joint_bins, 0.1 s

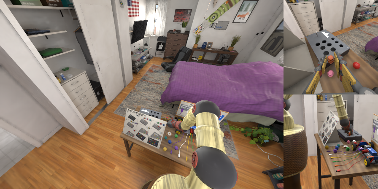R joints 21 30 45 88 110 47 19, 676 -39 108, 64 49 -59, 61 -79 0, 26. Torso joints 260. Base. Camera 63 189 1021, 76 0 -66, 0 -100 0

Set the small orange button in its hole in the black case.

122 133 123 121 128 124 135 43 128 128 128 128
